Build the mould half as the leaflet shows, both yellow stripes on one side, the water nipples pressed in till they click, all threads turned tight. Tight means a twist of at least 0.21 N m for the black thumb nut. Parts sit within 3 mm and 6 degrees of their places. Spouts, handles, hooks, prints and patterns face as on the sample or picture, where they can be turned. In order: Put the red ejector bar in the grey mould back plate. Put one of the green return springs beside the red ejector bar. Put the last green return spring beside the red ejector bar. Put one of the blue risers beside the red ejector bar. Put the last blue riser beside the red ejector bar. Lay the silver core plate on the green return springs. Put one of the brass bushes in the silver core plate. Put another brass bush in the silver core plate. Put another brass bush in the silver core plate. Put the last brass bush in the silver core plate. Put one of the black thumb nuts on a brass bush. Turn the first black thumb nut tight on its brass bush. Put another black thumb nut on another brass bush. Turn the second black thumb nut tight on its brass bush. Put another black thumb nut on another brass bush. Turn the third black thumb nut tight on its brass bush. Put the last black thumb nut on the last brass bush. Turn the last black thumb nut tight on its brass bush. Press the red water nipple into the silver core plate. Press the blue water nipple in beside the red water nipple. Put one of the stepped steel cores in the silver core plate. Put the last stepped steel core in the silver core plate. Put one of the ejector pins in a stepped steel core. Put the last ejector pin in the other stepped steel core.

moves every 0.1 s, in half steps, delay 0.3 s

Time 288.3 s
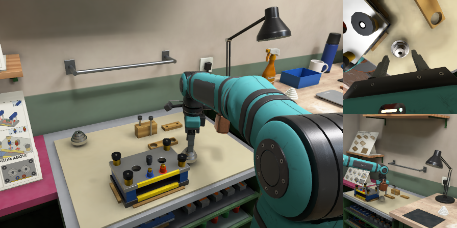C527 R521634446500600500502500600061

hold
hold
hold
R499498497500500500460
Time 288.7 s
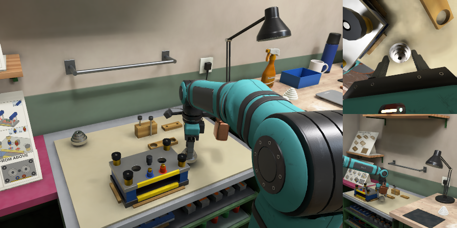C527 R522640446500600500502500600061

R499498497500500500460
R501498498500500500460
R501498498500500500490
R501498498500500500490
R501498498502500501490
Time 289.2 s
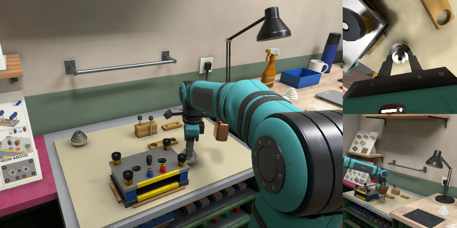C527 R521640446500600500502500600040

hold
hold
hold
hold
hold
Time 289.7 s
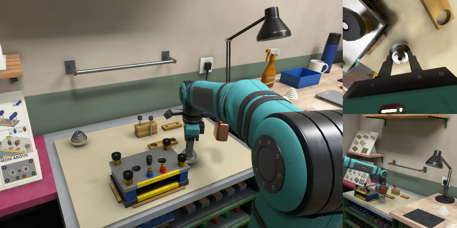C527 R521640446500600500502500600041

R501484498
R499466497
R492432489500502500500
R484406482500504500500
R477384474500506500500
R471378467500508500500
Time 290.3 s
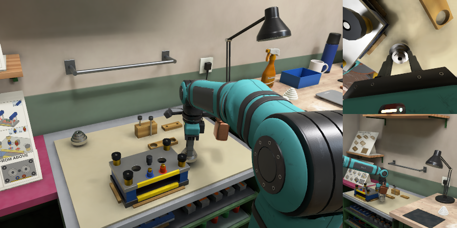C527 R521637446500600500502500600041

R460384457500512500500
R449400448500516500500
R435432432500520500500
R426468422500522500500
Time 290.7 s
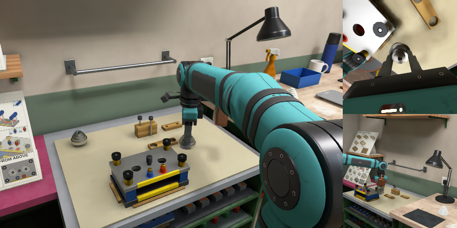C527 R517618441500600500506500600041

R426512422502522501500
R436542433502520501500
R455554450499514502500
R472546469497508501500
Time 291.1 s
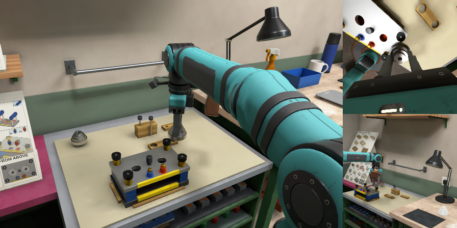C527 R505608430501600500518500598041

R486530482
R493514490500502500500
R498504495
hold
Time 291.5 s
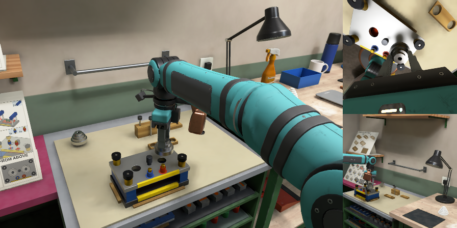C527 R497617422500600500526500596041

hold
hold
hold
hold
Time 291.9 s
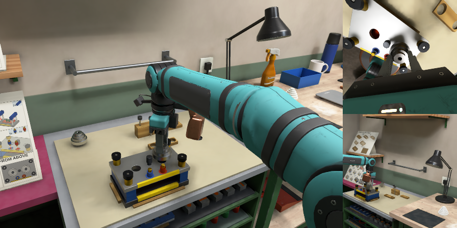C527 R497619421500600500527500596041

R501496498
R501500498
R501504498
R501506498
R501506498
R501508498498500499500
R501508498
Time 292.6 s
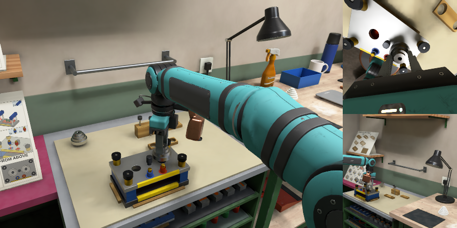C527 R497620421500600500527500596041

R501508498
R501506498
R501506498
R501506498502500501511
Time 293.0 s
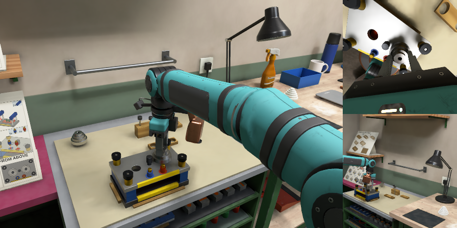C527 R497622421501600499527501596041

hold
hold
R501500498
hold
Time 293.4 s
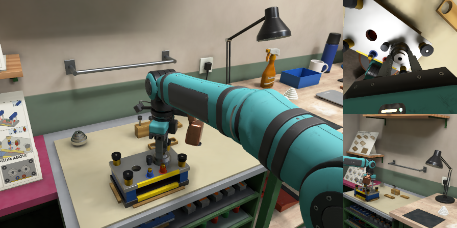C527 R497624421500600500527500596052

hold
hold
hold
hold
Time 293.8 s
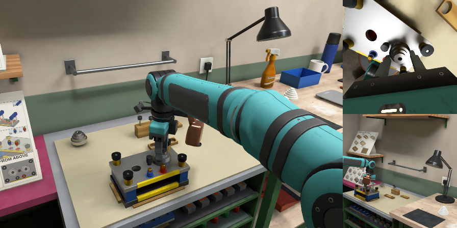C527 R497624421500600500527500596052

R503498499
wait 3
R501482498
R496466503500500500510
R473454516
R443458533501500503500
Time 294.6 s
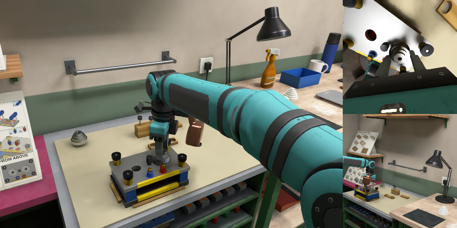C527 R497624421500600500527500596052

R413476550
R398496558501500503500
R389510563501500503500
R386514564500500504500
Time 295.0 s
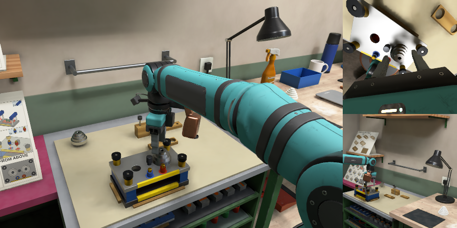C527 R490617425500600500527500596062

R386514564502500505500
R386516564
R386516564
R386516564500500504500
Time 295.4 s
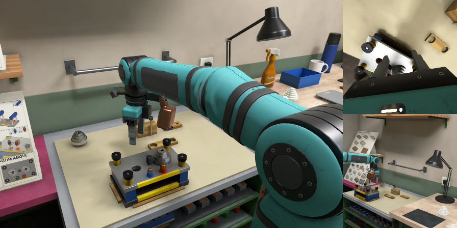C527 R470619437499600500527500596062

R386514564
R386514564502500505500
R386514564
R387516562503500504500
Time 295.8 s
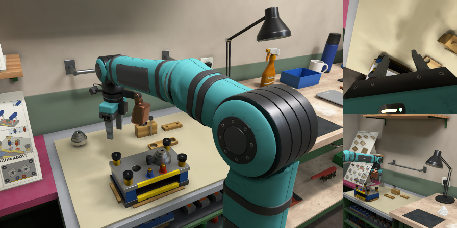C527 R450622449497600500527500596062

R392518562
R396520558502500505500
R416520547
R440520534
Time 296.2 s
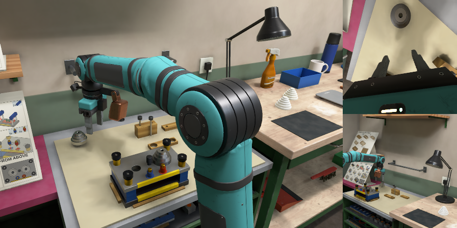C527 R429625461496600501527500596062

R466514517
R483510508
hold
hold
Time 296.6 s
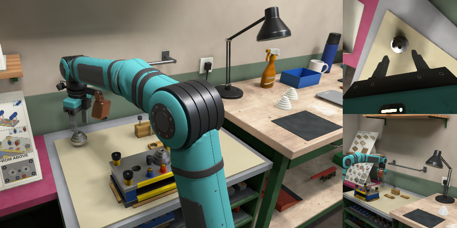C527 R415629469494600502527500596062

hold
hold
R501508498
R501518498
